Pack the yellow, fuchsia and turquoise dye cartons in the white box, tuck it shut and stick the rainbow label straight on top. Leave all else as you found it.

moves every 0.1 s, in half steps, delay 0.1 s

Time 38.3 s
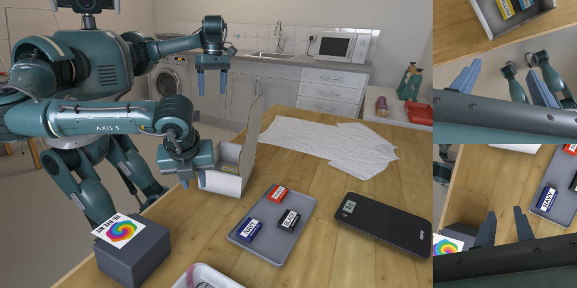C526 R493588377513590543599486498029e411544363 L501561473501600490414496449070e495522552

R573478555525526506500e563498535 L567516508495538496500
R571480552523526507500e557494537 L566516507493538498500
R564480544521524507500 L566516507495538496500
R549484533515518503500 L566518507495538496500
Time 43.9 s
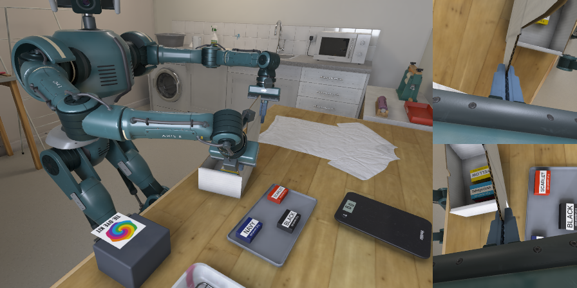C526 R519592403522576561594500467002e432550378 L544587474494598480406501533002e497539541

hold
hold
R498500501500506500500 L497500500500494500500
R497500502500512500500 L494500499500488500500e500494513
R491500505500520500500 L490500500498478501500
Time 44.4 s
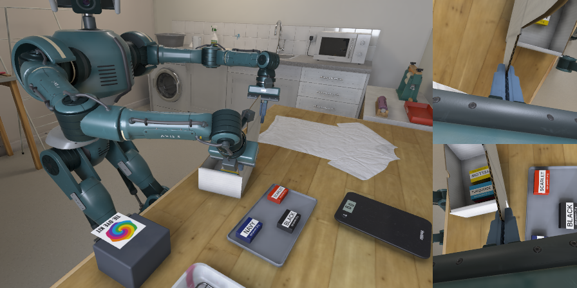C526 R519592403524576560593500464002e432550377 L544587475495598480405501530002e497539541

R488502507500528500500 L486500501500472503500
R487502510500534500500e452496464 L484500502498468501500
R487502510500534500500e455492469 L483500501498464501500
R487500510500536500500e458488472 L483500498500462503500
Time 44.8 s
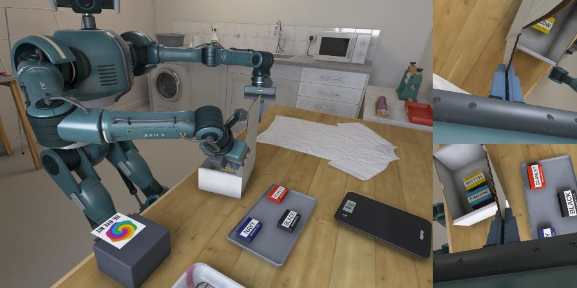C526 R516592405536576553583500444002e423550370 L541587475499598479400501509002e497538546

R489500511500536500500 L483500498500464503500
R490500513500536500500 L482500496500464503500
R488500514500536500500 L482500496500464503500
R489500516500536500500 L484500495501464502500
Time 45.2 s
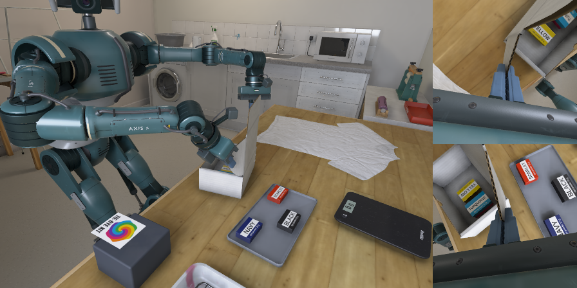C526 R514592407550576541564500423002e415548365 L538587475505598479402501481002e497538550

R491500515500536500500 L484500495501464502500e498492507
R494500515500536500500 L484500492500462503500e500490500
R494500515500534500500 L484500492500462503500
R495500516500534500500 L485500491501464502500
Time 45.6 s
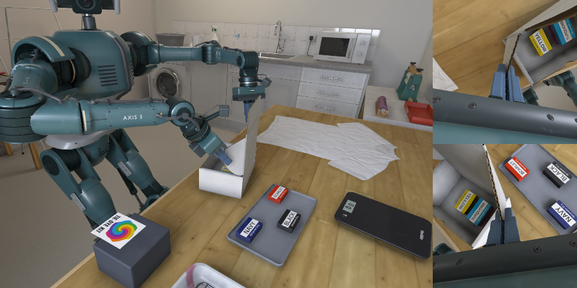C526 R512592410559576526541500409002e412545363 L534587474511598481411501454002e496537552

R496500518500536500500e516494508 L485500491501464502500
R496500518500536500500e520494510 L485500491498464501500
R498500517500536500500 L486500488498464501500
R499502516499536498500 L486500488498464501500
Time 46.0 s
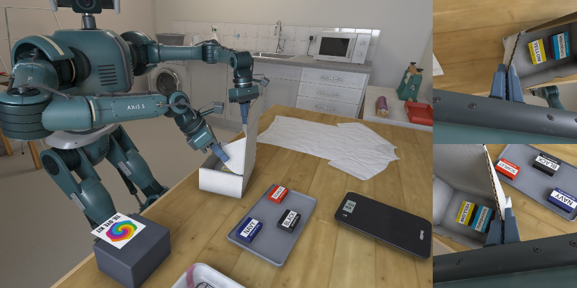C526 R511592414564576509514500401002e414544364 L531587472516598485427501431002e496535551

R499502516499536498500 L486502488499464498500
R499502516499536496500 L486502488498466497500
R499504516498536494500 L487504487495466496500
R499504516498534491500 L486506488494466495500
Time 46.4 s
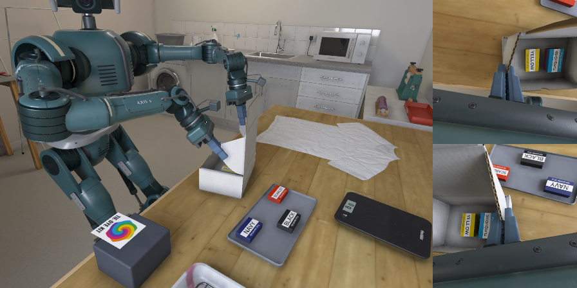C526 R510592417567574491486500401002e420546368 L529587469522597489448502414002e497535548

R498508517497532487500e532516525 L484508489493468491500
R495512514495526481500e524518522 L479512493491474485500
R493514511494518476500 L480516498488480479500
R489516509491510472500 L478520502488488474500
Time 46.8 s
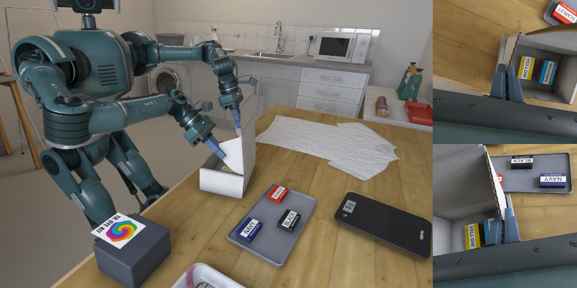C526 R510594421572565474465501406002e427550373 L525589467535593489468500405002e497536548

R489520506489506470500 L479522506488496471500e498510524
R489522506488502469500 L479526509487500470500e499510521
R490522503485500468500 L481528508488500469500
R491522502487498470500 L482528506489502470500
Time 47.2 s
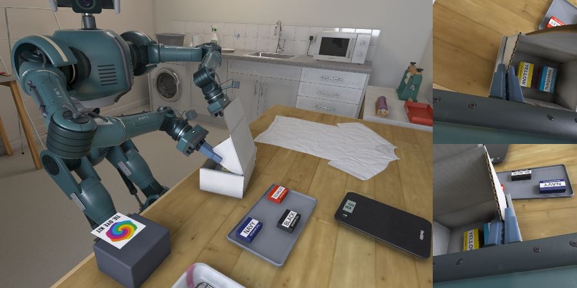C526 R507599422584543467463503407002e426558375 L521594468557580482471499404002e496538552

R494520502488498474500e497528510 L485526507490502475500
R497514502491500482500 L489520506491502482500
R497510502493500488500 L491514505494502489500
hold
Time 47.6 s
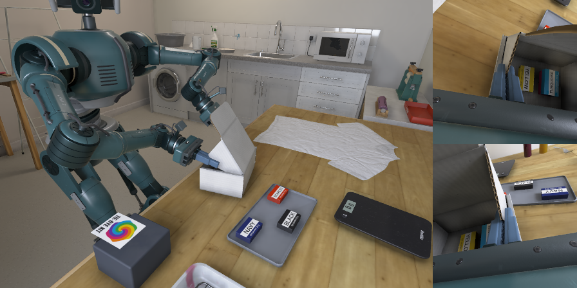C526 R506602422591524466464502407002e425565377 L519598469571566477470498405002e496543553

R500504500499500498500 L496504501500500500500
hold
hold
L497502500500502503522
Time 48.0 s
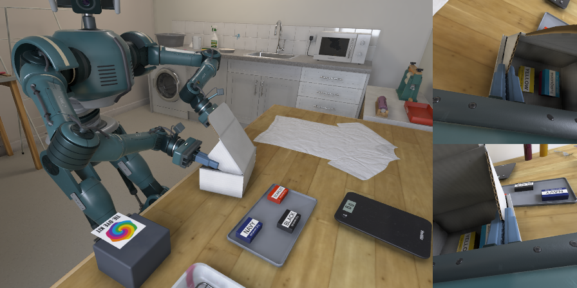C526 R506603422591522466464503407002e424566377 L519598469573565476471498404002e496544553

hold
hold
hold
hold
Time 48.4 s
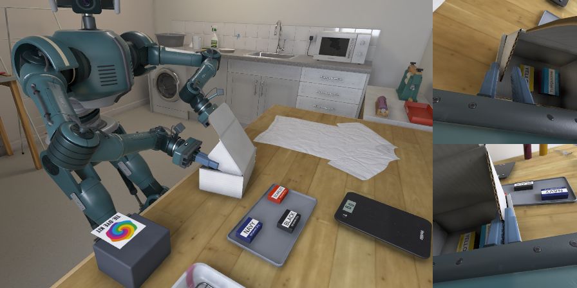C526 R506603422591523466464502407002e424566377 L518599469572565476470498405024e496544553

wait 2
L500498503
L495492504
L482478506501500502500
L470464511504502502524
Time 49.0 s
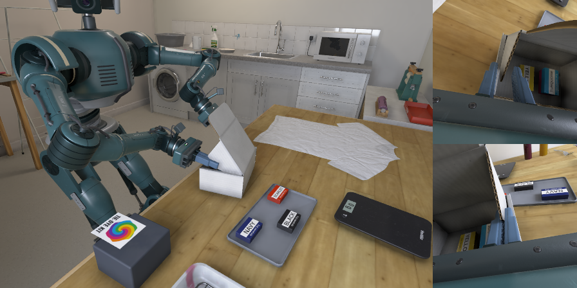C526 R506603422591523466464502407002e425566377 L518598469572565476470498405024e496544554

L464454513510508500500e501466504
Re500500500 L464452513515514496500e501458502
L470454511521518494500
L477460510525522493500
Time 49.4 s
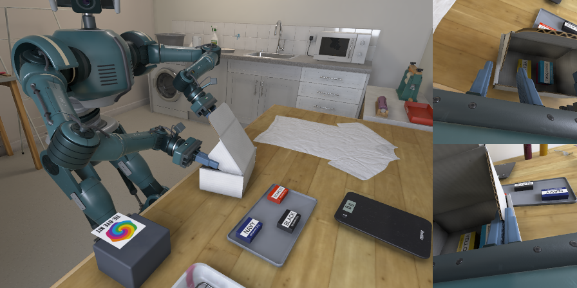C526 R506603422591523466464502407002e425566377 L511589472571567476464504407044e496537555

L482462506525524490500
L482462506525524490500
L481460508527526492500
L481462508527526492500
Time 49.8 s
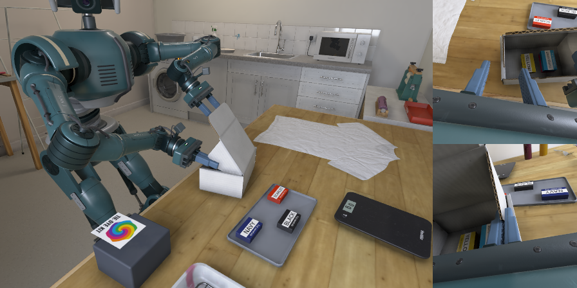C526 R506603422591523466464502407002e425566377 L506580473571567477450524417048e495529555

L482462506525524490500e493454501
L486464501525524490500
L494468492525524490500
L505472484525524490500
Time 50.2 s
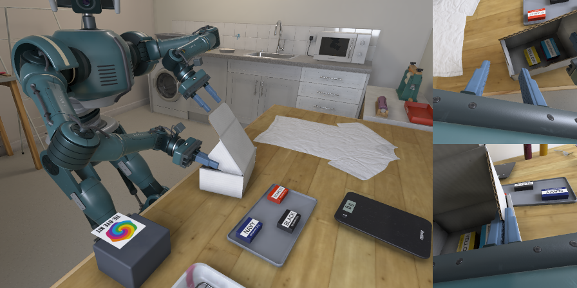C526 R506603422591523466464502407002e425566377 L502571475571567476438543434048e494520555

L513474475527524492500
L518476468527526492500
L520478467524526492500
L521478468524524492500
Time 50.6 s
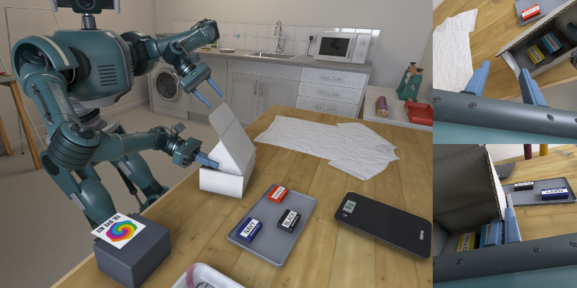C526 R506603422591523466464502407002e425566377 L504565469570567477431558457048e493514551

L521478468525524490500
L520478467525524490500
L520478467525524490500
L520478467525526490500
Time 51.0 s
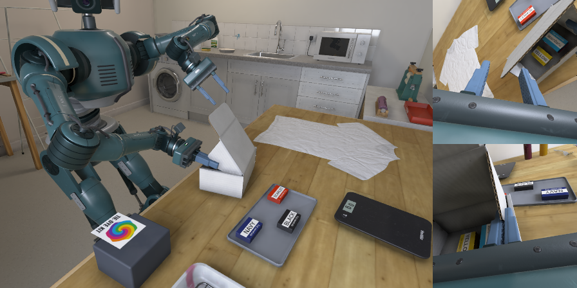C526 R506603422591523466464502407002e425566377 L509561462571567477429568482048e492510546

L521478466525526490500e490476477
L521480468525524493500
L518484471522522498500
L516494472519518505500
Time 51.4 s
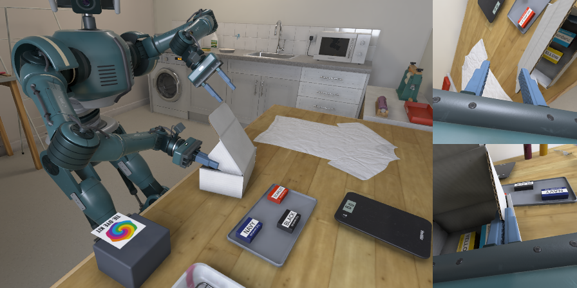C526 R506603422591523466464503407002e425567377 L513556455570567477433573510048e490505540

L513508475517510515500
L509520475512506526500
L508526478512502531500
L510528480511500534500
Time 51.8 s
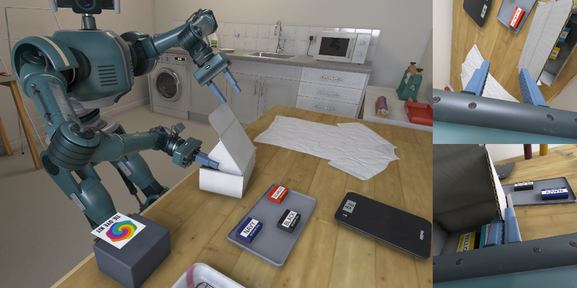C526 R506603422591523466464502407002e425566377 L516557449560578480427563525048e490506535

L508526481511500534500
L508524484511500530500
L503518488507500522500
L501510492504500515500
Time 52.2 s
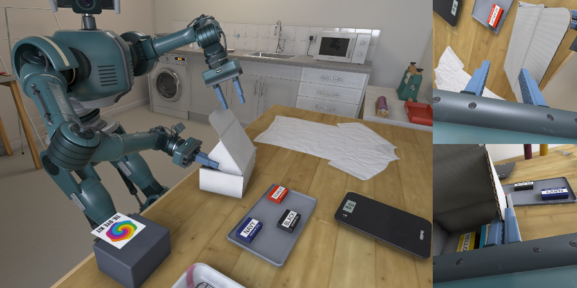C526 R506603422591523466464502407002e424566377 L518563445538591487414540530048e491512527

L502504496
hold
hold
hold
L492510503
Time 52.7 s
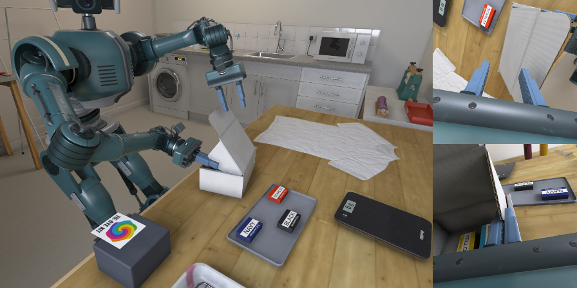C526 R506603422591523466464502407002e424566377 L518564444532594489411534531048e491514525

L481522505500498500500e501498504
L471536508
L466546509500498500500
L475556507
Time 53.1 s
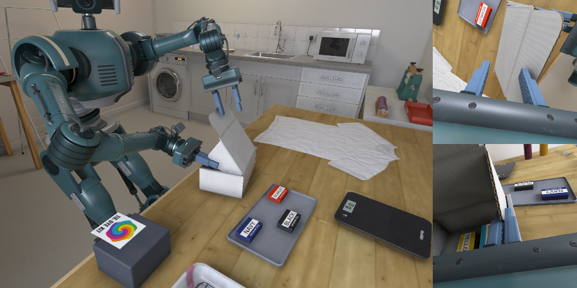C526 R506603422591523466464502407002e425566377 L514569445533594489411534530048e492514526

L488566504502500503500
L503564500503500508500
L515558496504500515500
L519550492505500519500
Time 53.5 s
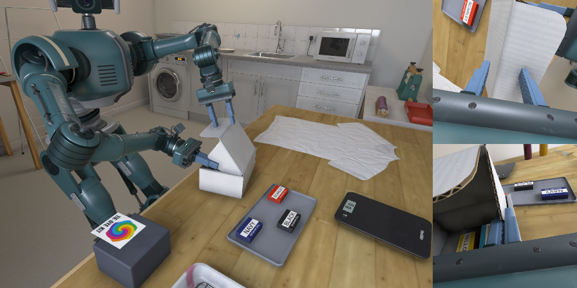C526 R506603422591522466464502407002e424567377 L511580446530595490410531530049e493519526

L519548492506500521500
L516540495505500514500e498522481
L513530497
L509516498
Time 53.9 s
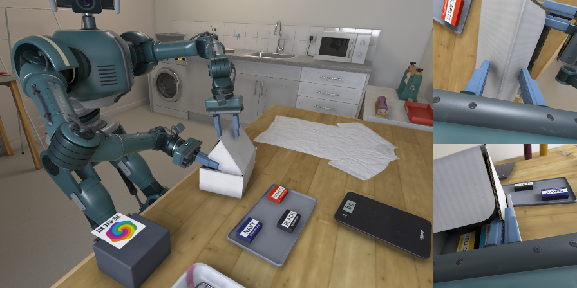C526 R506603422591522466464502407002e425567377 L514589444516598494407517531049e494526521

hold
L503506500500500500497
L503506500500500500496
hold
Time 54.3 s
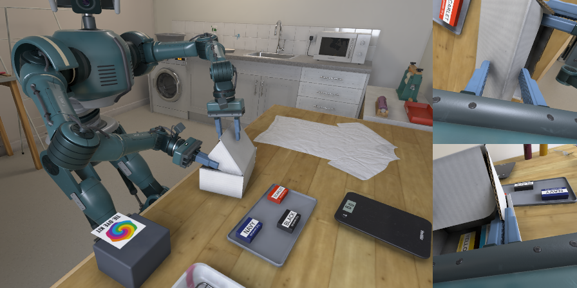C526 R506603422591523466464502407002e425566377 L515591444516598494407517531047e493527521

L501506502500500500503
hold
hold
hold
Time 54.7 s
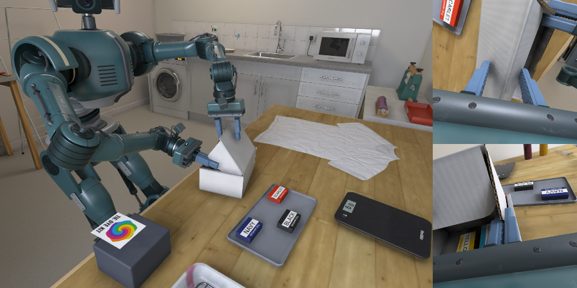C526 R506603422591523466464502407002e425566377 L515591444517598494407518531049e493527521

R500498500500500500518
hold
L501502502500500500497
L502502503500500500509
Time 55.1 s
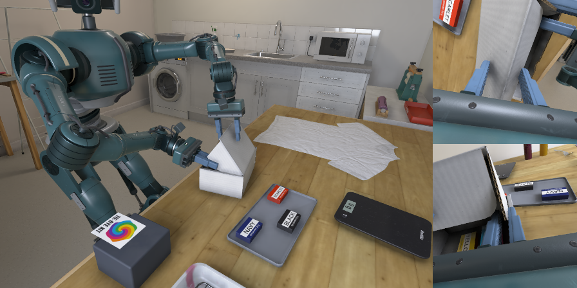C526 R506603422591523466464503407016e424566377 L515591444516598494407517531049e493527521

hold
R492500503
R482496506498500501510
R460490511496500501500
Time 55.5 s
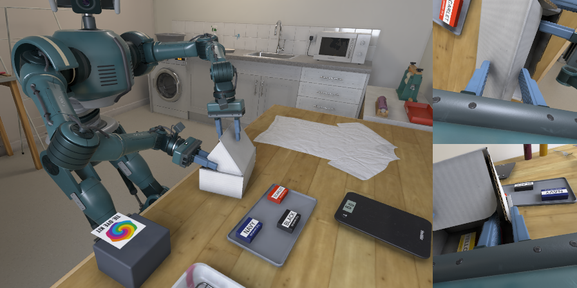C526 R504602423591523466464502407020e424567377 L515591444516598494407517531048e494527521

R441484513492500503500e491498492 L501502502
R430482504485500507500e487492487 L498504501499500496500
R430484491476498508500e484486482 L496508501497500490500
R433490479469498512500e480482478 L490516500495500481500
